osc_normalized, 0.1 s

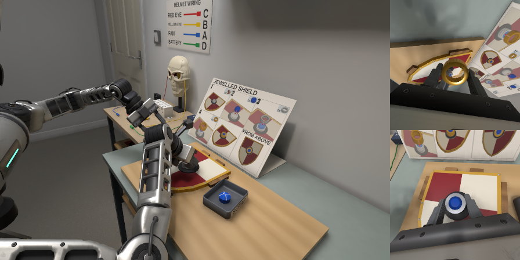R 546 73 64, 57 39 -72, 57 -82 1, 46. L 483 209 116, 57 -36 -74, 82 24 51, 57. Base. Camera 315 -498 471, 36 83 -43, 92 -39 3

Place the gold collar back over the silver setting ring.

[0.000, 0.001, -0.007, 0.000, 0.000, 0.000, -0.08, 0.000, 0.000, 0.000, 0.000, 0.000, 0.000, 0.15, 0.000, 0.000, 0.000]
